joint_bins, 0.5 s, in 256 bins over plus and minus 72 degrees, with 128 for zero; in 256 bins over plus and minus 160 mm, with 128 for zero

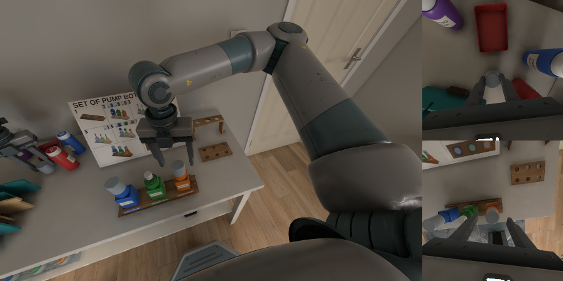R joints 105 17 -90 125 -77 86 -57, 434 -4 996, 0 -1 -100, -27 -96 1, 84. L joints 88 53 -97 57 -86 81 -151, 713 567 841, 0 0 -100, 41 -91 0, 42. Torso joints 657. Base. Camera 155 -23 1382, 64 -22 -74, -32 -95 1

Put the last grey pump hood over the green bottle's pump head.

141 145 138 130 148 137 130 167 143 143 130 157 127 143 142 75 128 128 128 128
